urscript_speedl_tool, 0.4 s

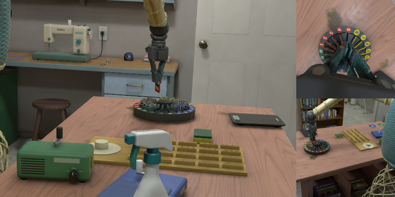R 54 359 2079, 0 100 -1, 95 1 33, 2. Base. Camera 1271, 1 21 98, 100 -4 0

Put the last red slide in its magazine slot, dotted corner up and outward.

speedl(in_tool([0.052, 0.003, 0.064, 0.01, -0.01, -0.32]), a=5)
rq_move(255)
set_base([0.000, 0.000, 0.000])
